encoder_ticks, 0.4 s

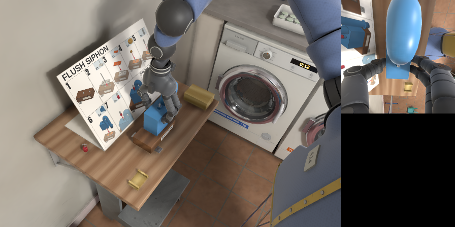R joints 130 40 -127 130 -64 17 10, 588 -206 120, 0 0 -100, -96 27 0, 52, tips 0 -38 176, 15 37 178, -15 37 178. Torso joints 647. Camera 407 398 828, 14 -64 -75, -95 -31 8
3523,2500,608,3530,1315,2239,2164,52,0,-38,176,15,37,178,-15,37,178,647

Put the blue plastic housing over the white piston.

3521,2500,607,3530,1315,2236,2164,54,0,-40,176,15,39,178,-15,39,178,648
